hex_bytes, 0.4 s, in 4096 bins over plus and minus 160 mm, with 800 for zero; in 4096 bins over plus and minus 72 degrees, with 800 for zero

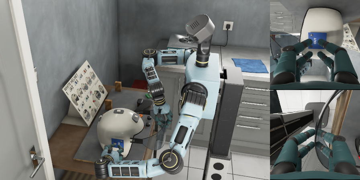R 171 971 1253, 26 96 -4, -95 27 19, 0, tips 19 -6 130, 19 9 130, -19 8 130, -19 -7 130. L -89 1032 1117, 21 34 92, -98 0 22, 11, tips 19 14 131, 19 -14 131, -19 -14 131, -19 14 131. Base. Camera 1189, 0 52 85, 100 -1 0

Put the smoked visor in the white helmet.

8048CF9157FE802809FFF800800800800800800800800800800800800800800800800800800E55800800800800800800800800800800800800800800800
